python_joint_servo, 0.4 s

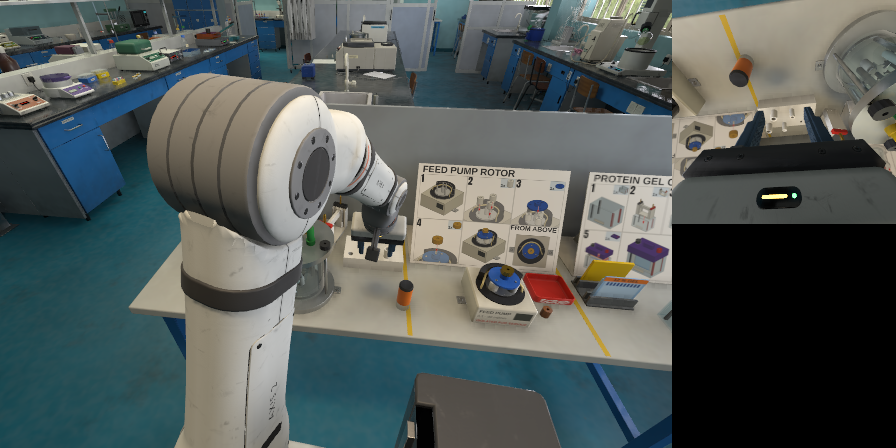R joints 106 12 116 11 33 -26, -59 -498 961, 1 -35 -94, 100 2 0, 56. Torso joints 412. Base. Head -80 37. Camera -61 65 1458, 14 -79 -60, -98 -17 0
arm.servo_j([1.852, 0.210, 2.018, 0.198, 0.576, -0.453])
arm.gripper.move(0.056)
torso.move(0.412)
base.move(0.000, 0.000, 0.000)
head.move(-1.397, 0.649)

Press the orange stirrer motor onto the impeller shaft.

arm.servo_j([1.948, 0.329, 2.024, 0.035, 0.427, -0.073])
